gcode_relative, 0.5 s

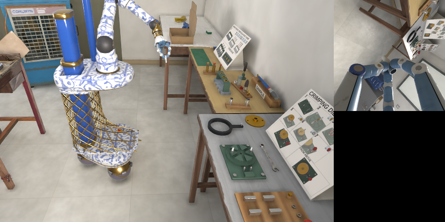R 447 15 1001, 30 -72 -63, 20 -60 78, 9, tips 0 -9 143, 13 3 145, -14 4 145. Base. Camera 377 -1450 1572, 6 82 -57, 100 -4 4

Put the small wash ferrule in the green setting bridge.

G91 G1 X0.0 Y0.0 Z0.0 A0.0 B0.0 C0.0 S0.0
M100 (thumb) 0.0 -0.9 0.4
M100 (index) 0.8 0.8 1.5
M100 (base) 108.1 6.5 0.0
